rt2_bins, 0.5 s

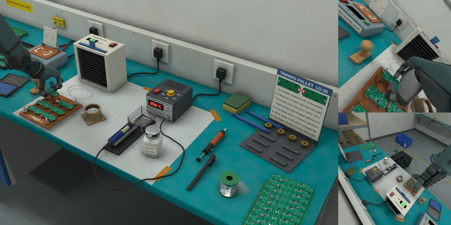R 471 284 48, 0 -2 -100, 83 56 -1, 9, tips 17 30 106, 18 62 108, 7 44 66. Base. Camera 427 -1071 917, 28 75 -60, 94 -35 0

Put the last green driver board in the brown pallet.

0 131 130 121 127 127 130 238 128 128 128 128 128 128 128 128 128 128 128 128
